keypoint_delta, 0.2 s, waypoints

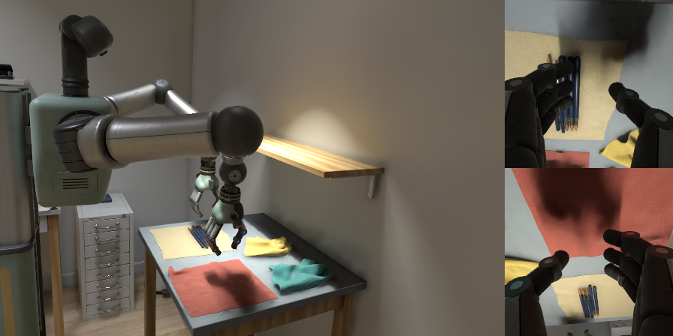R -52 463 986, -6 99 10, -91 -1 -42, 40, tips 0 -33 145, 23 25 146, 0 25 147, -23 26 147. L -150 485 1335, -1 100 -4, 90 2 43, 40, tips 0 33 145, 23 -25 147, 0 -25 147, -23 -26 147. Base. Camera 560, 2 22 98, 100 -7 0

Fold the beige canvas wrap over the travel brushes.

R496502532491499491511500501t500511497i500494499m500494499r500493499 L502502500497499498505500502t500496499i500504499m500503499r500504499 B500500500
